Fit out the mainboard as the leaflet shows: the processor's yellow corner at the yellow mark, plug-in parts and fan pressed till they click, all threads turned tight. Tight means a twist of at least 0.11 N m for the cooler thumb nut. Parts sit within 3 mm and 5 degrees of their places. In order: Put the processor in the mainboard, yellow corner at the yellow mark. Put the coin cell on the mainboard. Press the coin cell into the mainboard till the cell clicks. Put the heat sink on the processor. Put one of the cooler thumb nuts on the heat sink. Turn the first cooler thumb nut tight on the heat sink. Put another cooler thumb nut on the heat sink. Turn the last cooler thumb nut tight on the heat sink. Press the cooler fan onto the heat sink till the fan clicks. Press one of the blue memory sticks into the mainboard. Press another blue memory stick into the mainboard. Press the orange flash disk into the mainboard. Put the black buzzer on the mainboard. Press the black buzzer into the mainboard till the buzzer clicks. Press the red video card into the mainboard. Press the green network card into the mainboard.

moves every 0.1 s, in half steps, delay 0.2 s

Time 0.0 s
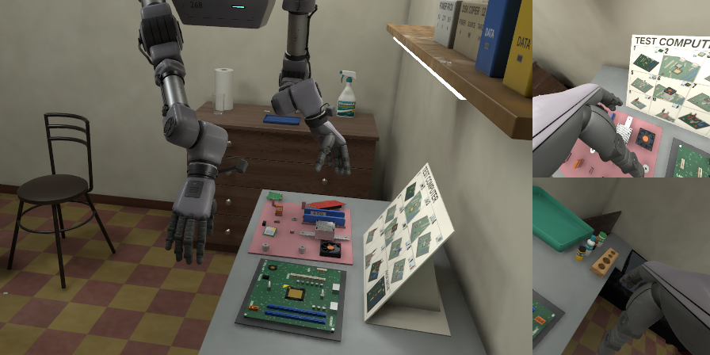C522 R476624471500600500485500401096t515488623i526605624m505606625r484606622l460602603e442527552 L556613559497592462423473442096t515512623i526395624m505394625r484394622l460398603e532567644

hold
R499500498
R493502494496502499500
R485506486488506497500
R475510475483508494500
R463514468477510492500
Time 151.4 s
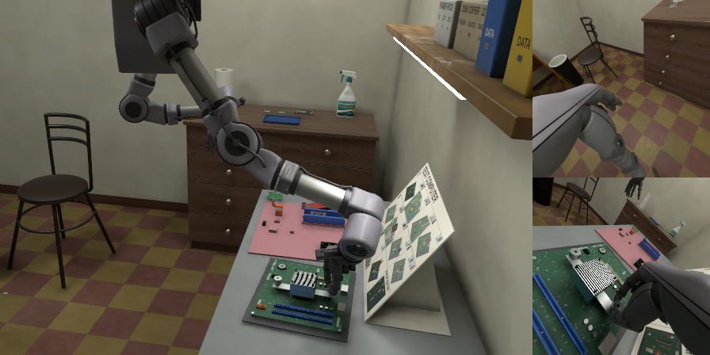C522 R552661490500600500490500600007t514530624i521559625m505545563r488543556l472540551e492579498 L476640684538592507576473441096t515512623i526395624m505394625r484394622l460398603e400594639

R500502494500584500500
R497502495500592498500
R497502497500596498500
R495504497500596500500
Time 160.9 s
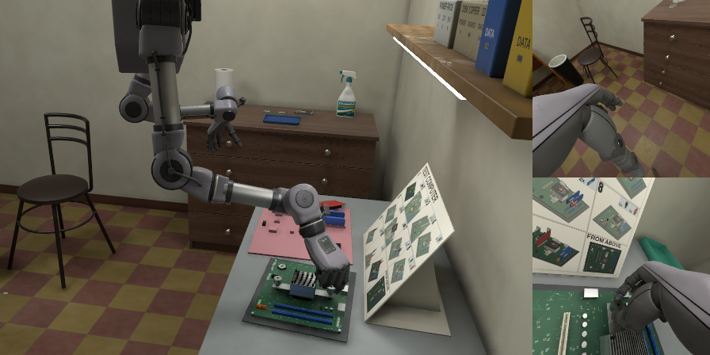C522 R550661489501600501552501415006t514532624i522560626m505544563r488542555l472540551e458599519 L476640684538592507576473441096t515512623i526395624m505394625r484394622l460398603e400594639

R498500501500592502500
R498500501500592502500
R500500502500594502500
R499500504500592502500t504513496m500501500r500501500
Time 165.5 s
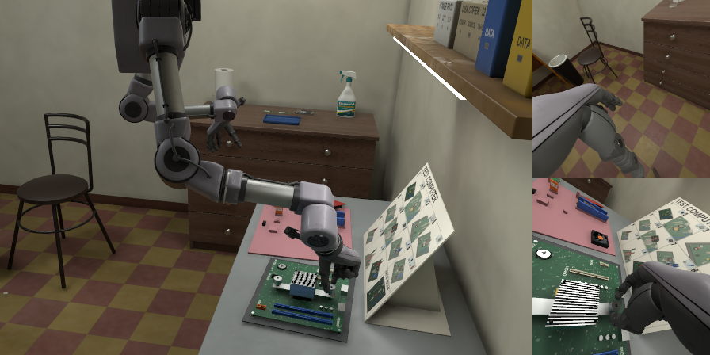C522 R551659489500600498552501585013t515527624i522566626m505544574r489540566l473538559e471584489 L476640684538592507576473441096t515512623i526395624m505394625r484394622l460398603e400594639

R503508505501430502500
R499504504501458502500
hold
hold
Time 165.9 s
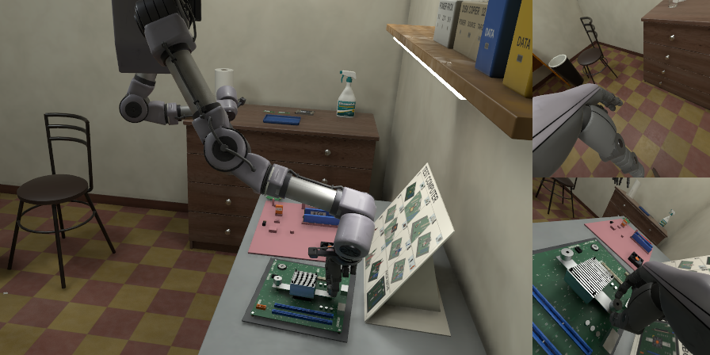C522 R552661489501600500494500600013t515527624i522566626m505544574r489540566l473538559e493578498 L476640684538592507576473441096t515512623i526395624m505394625r484394622l460398603e400594639

hold
hold
hold
Rt500503500i500497500
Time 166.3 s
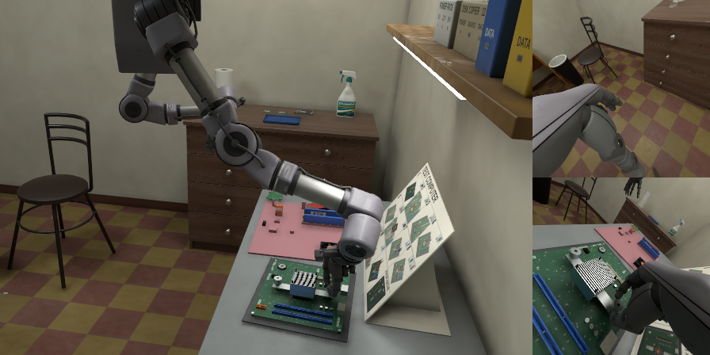C522 R552661490500600500491500600013t515527624i522566626m505544574r489540566l473538559e493578498 L476640684538592507576473441096t515512623i526395624m505394625r484394622l460398603e400594639

Rt500505500i499495500
R500500500500502500500i500495500
Rt500504500i499494500
R500502500500504500500t500502499i500496499
R500502500500506500500t501508498i499491497m500500498r500501498l500500499
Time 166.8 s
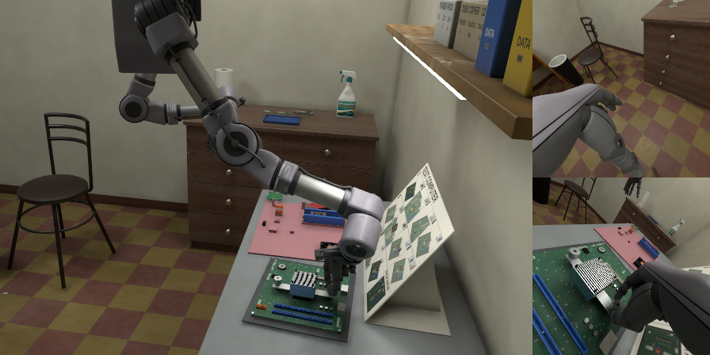C522 R552661490500600500492500600008t515530625i522562626m505544574r489540566l473538559e493578498 L476640684538592507576473441096t515512623i526395624m505394625r484394622l460398603e400594639

R500500500500520500500t501513496i499487495m500500497r500500497l500500497
R500500498500540500500t502514496i499486495m500500497
R499500496500564500500t502515496i499486495m500500497r500500497
R499500496500582500500m500500497r500500497l500500498
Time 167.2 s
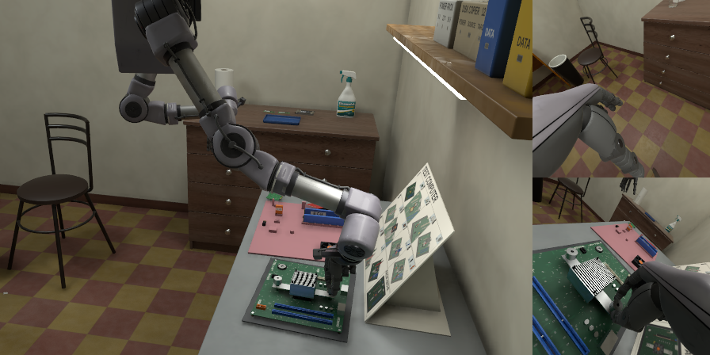C522 R552661490500600500502500600006t514532624i522560626m505544572r489540564l473538557e487581495 L476640684538592507576473441096t515512623i526395624m505394625r484394622l460398603e400594639

R499500498500590500500i499485494m500500497l500500498
R499500498500594498500t504513496m500500497r500500497l500500498
R499500498500594498500m500500497l500501498
R499500498500592498500
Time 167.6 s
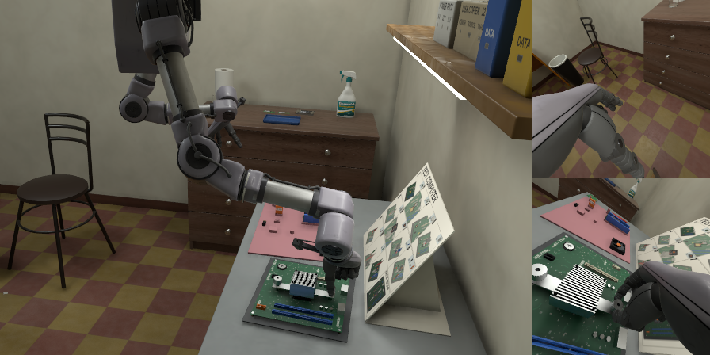C522 R552661489499600499556501583005t513532624i522560626m505544568r489540561l473538555e466586489 L476640684538592507576473441096t515512623i526395624m505394625r484394622l460398603e400594639

R499500498500594498500m500500497r500501498l500501498
R497500497499594498500
R497500497498594500500
R498500500498592500500m500501498r500501499l500501499
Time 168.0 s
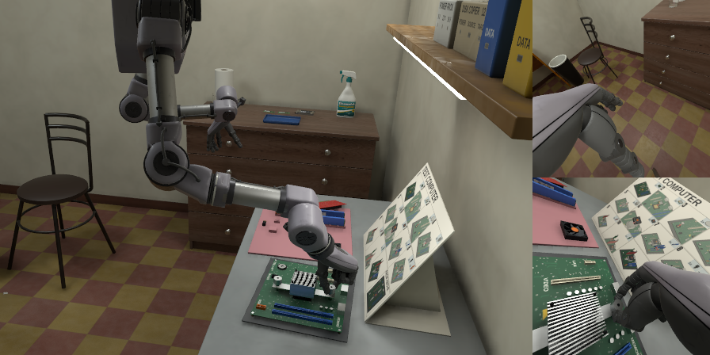C522 R551661489499600501595500530005t513532624i522561626m505544565r488541558l473539553e451591493 L476640684538592507576473441096t515512623i526395624m505394625r484394622l460398603e400594639

R498500500498594500500
R496500499498596500500
R498500500498596501500r500501499l500501499
R498500500498594501500
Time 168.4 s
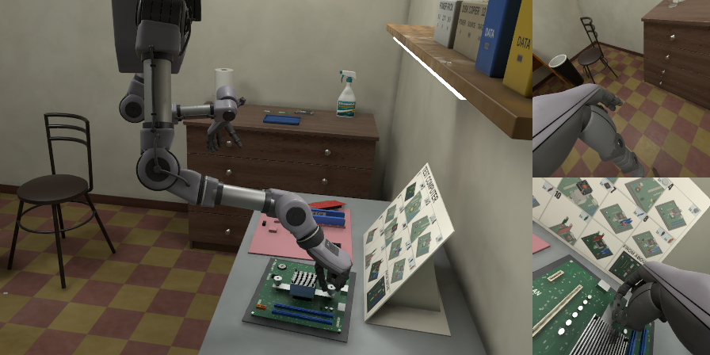C522 R551661489500600501594501466005t514533624i522561626m505545562r488542557l472540552e449597507 L476640684538592507576473441096t515512623i526395624m505394625r484394622l460398603e400594639

R498500500496594501500
R498500501498594501500
R498500501498592501500
R498500501500594502500
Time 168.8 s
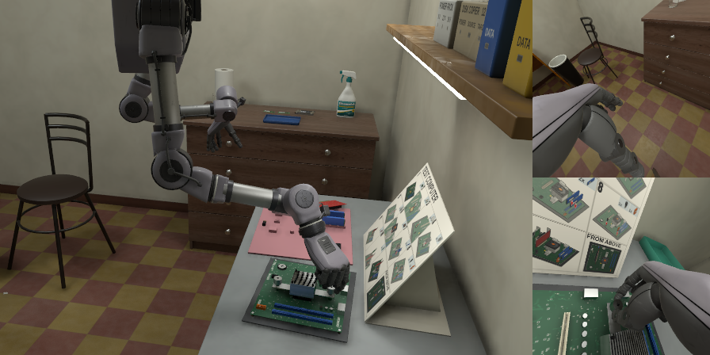C522 R550662489501600501552500415005t514532624i522561625m505545562r488543556l472540551e458599519 L476640684538592507576473441096t515512623i526395624m505394625r484394622l460398603e400594639

R498500501500594502500
R500500502500592502500t505514496
R500500502500594502500
R500500502500592502500
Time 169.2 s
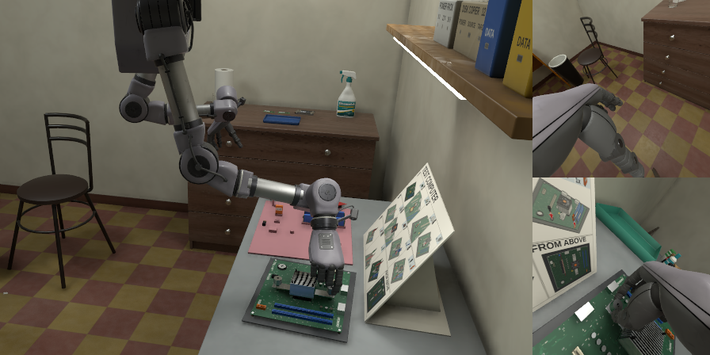C522 R550662489501600501488501401006t514532624i522560625m505545562r488543556l472540551e475596526 L476640684538592507576473441096t515512623i526395624m505394625r484394622l460398603e400594639

R501500502500592502500
R501500502500590502500
R502500500500576502500
R500500500500554500500
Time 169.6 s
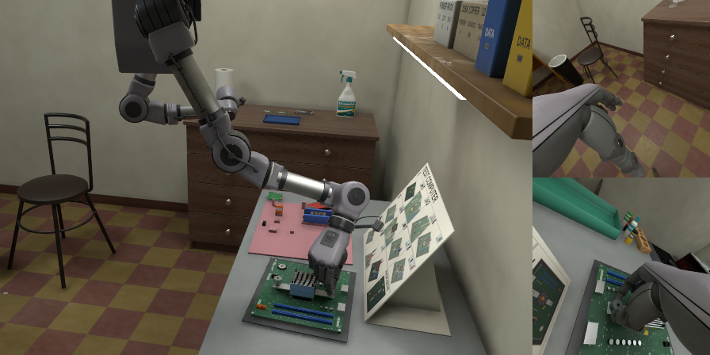C522 R550662490500600500430500429006t515532624i522560625m505545562r488543556l472540551e495586526 L476640684538592507576473441096t515512623i526395624m505394625r484394622l460398603e400594639

R500500500500530500500
hold
hold
hold
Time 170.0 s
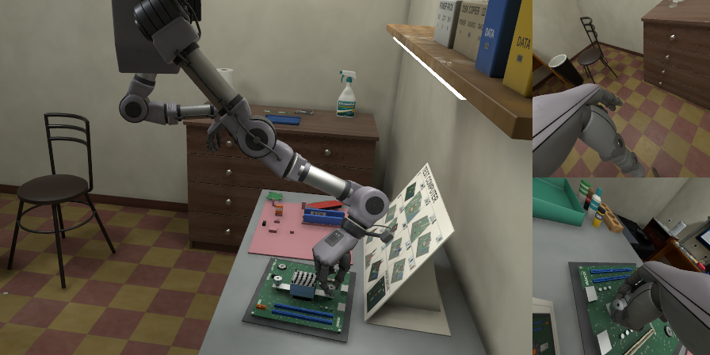C522 R550662490500600499410500456006t515532624i522560625m505545562r488543556l472540551e504579525 L476640684538592507576473441096t515512623i526395624m505394625r484394622l460398603e400594639

Rt502511497i499489497
Rt501504499i500496499
Rt500499500i500501500
hold
Rt501499500
Ri500501500
Rt500497500i500503500
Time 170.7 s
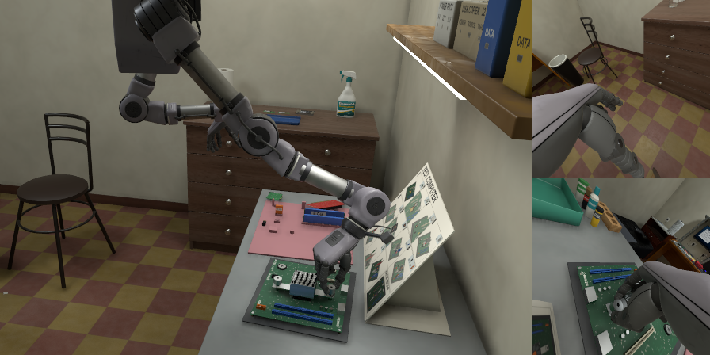C522 R550662490500600500410500456009t515529624i522562626m505545562r488543556l472540551e504579525 L476640684538592507576473441096t515512623i526395624m505394625r484394622l460398603e400594639

Rt500497500i500504500
Rt500497500i500502500
Rt500499500i500501500m500499505r500498504l500498503
R500498500500496500500m500498507r500499505l500499504
R500494500502478500500m500499509r500499505l500499504
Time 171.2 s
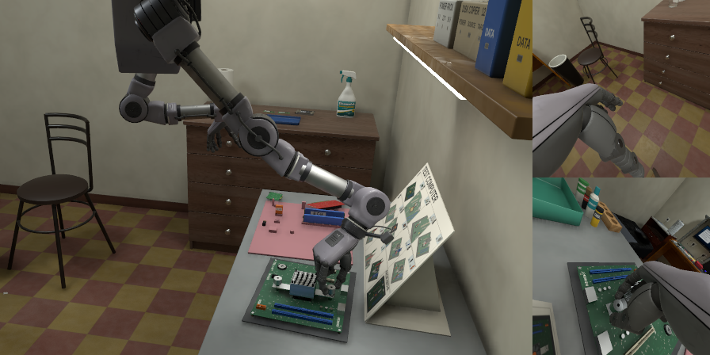C522 R550662490500600500410500456013t515526624i522565626m505544563r488542556l472540551e504579525 L476640684538592507576473441096t515512623i526395624m505394625r484394622l460398603e400594639

R498490500502454500500i500501500m500500506r500499506l500499505
R496488499500426500500m500501505r500499505
R496488499500404500500r500499504l500499504
R498490500500390500500
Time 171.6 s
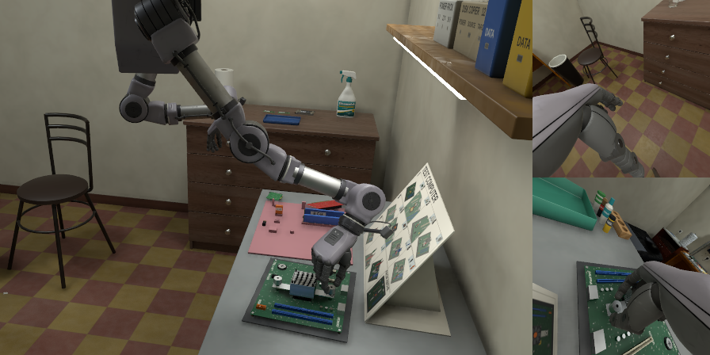C522 R551660490500600500427500432013t515526624i522566626m505543572r489540564l473538557e494587526 L476640684538592507576473441096t515512623i526395624m505394625r484394622l460398603e400594639

R499494498499386498500
R499496496499386498500
R499498496500388498500
R501500496500390498500
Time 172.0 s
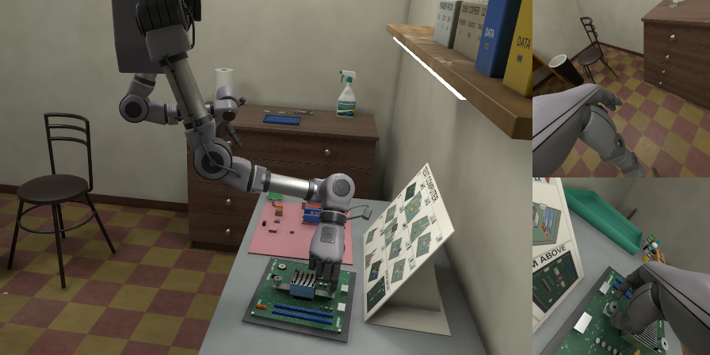C522 R550658489499600500497500400014t515526624i522566626m505544574r489540566l473538559e470597525 L476640684538592507576473441096t515512623i526395624m505394625r484394622l460398603e400594639

R503500497500388498500
R502500499500386498500
R502500499500386498500
R504500499502390499500
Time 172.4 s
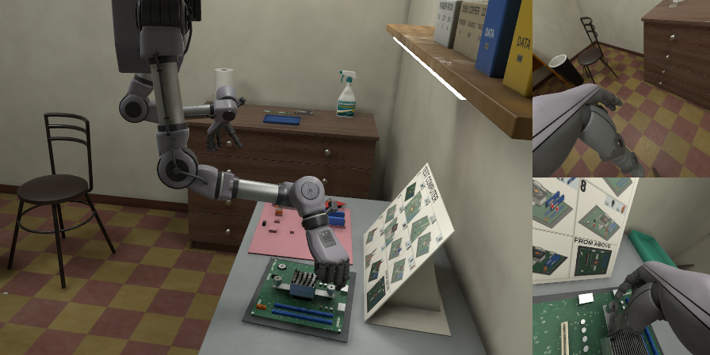C522 R550658489499600500569501428014t515526624i522566626m505544574r489540566l473538559e453599514 L476640684538592507576473441096t515512623i526395624m505394625r484394622l460398603e400594639

R504498499502390499500
R504498499502390499500
R504498499502390499500
R504498499502394499500
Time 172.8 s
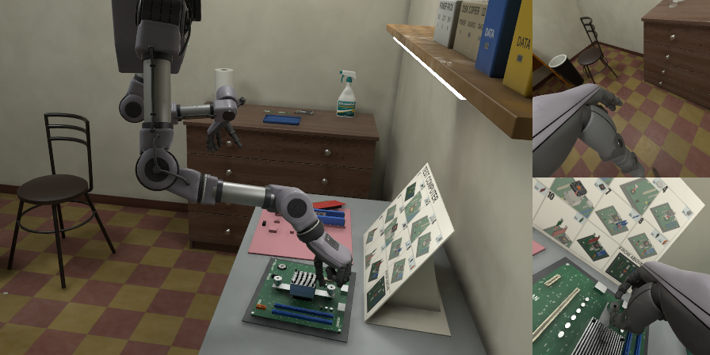C522 R551658489499600499600501497014t515526624i522566626m505544574r489540566l473538559e448593498 L476640684538592507576473441096t515512623i526395624m505394625r484394622l460398603e400594639

R506498500502394499500
R504502501504392501500
R506506501504388501500
R506508501504390501500
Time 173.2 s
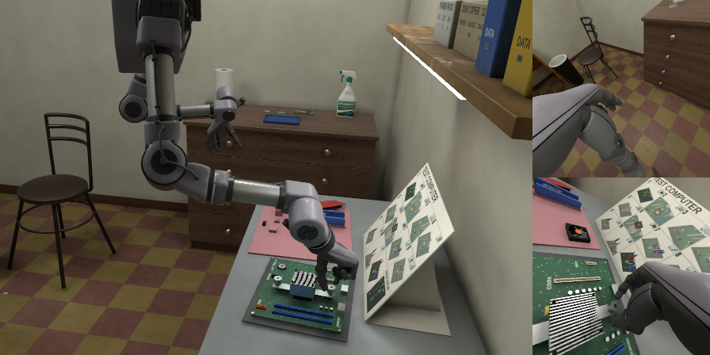C522 R551659489499600498574502567014t515526624i522566626m505544574r489540566l473538559e460586487 L476640684538592507576473441096t515512623i526395624m505394625r484394622l460398603e400594639

R503508503502390500500
R502508507502406500500
R500508506504428501500
R499506504501458502500
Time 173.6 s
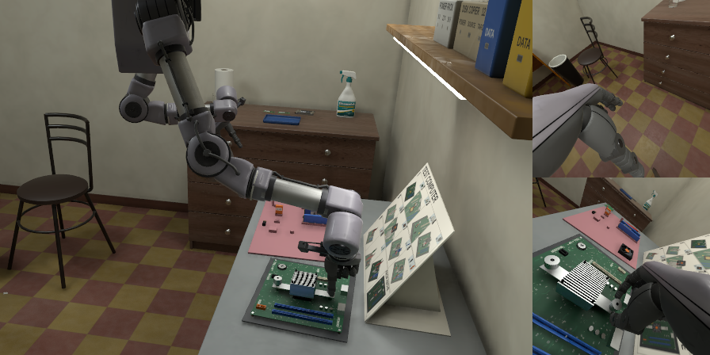C522 R552661489501600499509501600014t515526624i522566626m505544574r489540566l473538559e485581494 L476640684538592507576473441096t515512623i526395624m505394625r484394622l460398603e400594639

hold
hold
hold
Rt500501500i500499500
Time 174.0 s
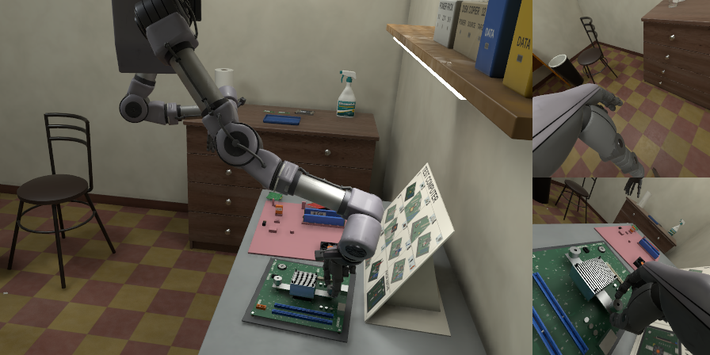C522 R551662490500600500491500600014t515526624i522566626m505544574r489540566l473538559e494578498 L476640684538592507576473441096t515512623i526395624m505394625r484394622l460398603e400594639

Rt500505500i499495500
R500500500500502500500
Rt500505500i499495500
R500500500500502500500t501500500
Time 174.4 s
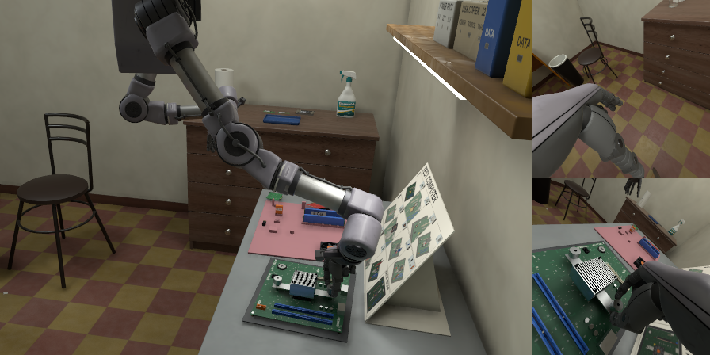C522 R552662490500600500491500600009t515530624i522563626m505544574r489540566l473538559e494578498 L476640684538592507576473441096t515512623i526395624m505394625r484394622l460398603e400594639

R500500500500506500500t501505498i500494498
R500500500500522500500t501510497i499489496m500500497r500500497l500500497
R499500498500540500500t501515495i499486494
R499500496500564500500t501514496i499487495m500500497r500500497
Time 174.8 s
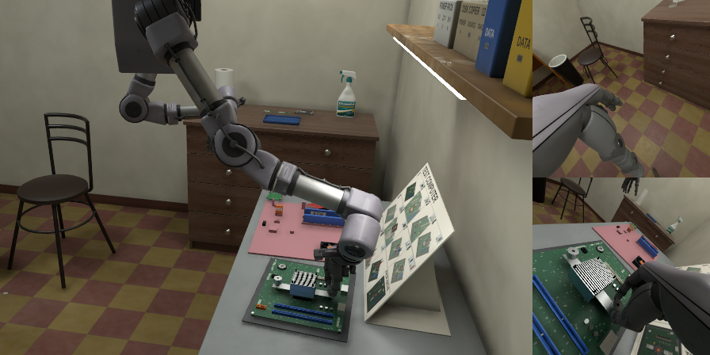C522 R552662490500600500498500600007t515531624i522561625m505544573r489540565l473538559e491579497 L476640684538592507576473441096t515512623i526395624m505394625r484394622l460398603e400594639

R499500496500582500500m500500497r500500497l500500498
R499498498500590498500t504513496i499487495m500500497l500500498
R500498498500592498500m500500497r500500497l500500498
R499500498500594498500m500500497r500501497l500500498
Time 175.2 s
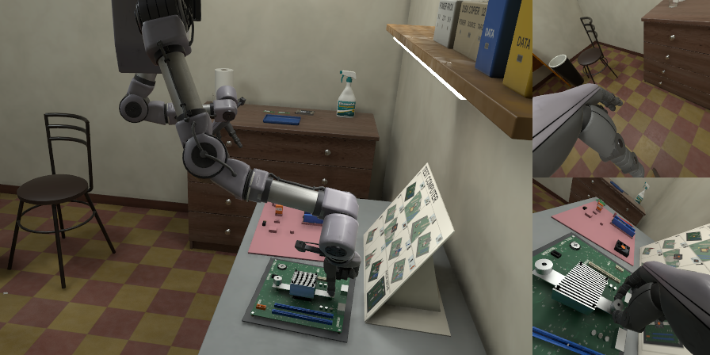C522 R552662489499600499549501587005t513532624i522560625m505544569r489540561l473538556e471585490 L476640684538592507576473441096t515512623i526395624m505394625r484394622l460398603e400594639

R499500498500596498500
R499498498500596498500m500500497r500501498l500501498
R499498498500594498500
R499500498499594498500t504512497i499486495m500500497r500501498l500501498
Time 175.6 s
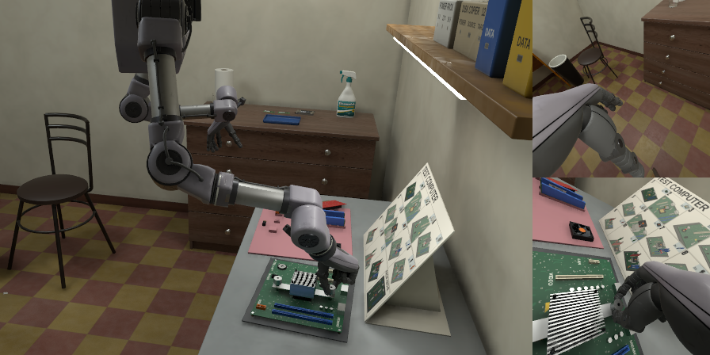C522 R551662489499600500592501539005t513533623i522561625m505544566r488541558l473538553e454589491 L476640684538592507576473441096t515512623i526395624m505394625r484394622l460398603e400594639

R498500500498594500500
R498498500498594500500
R498500500498594500500m500501499r500501499l500501499
R498500500498596500500
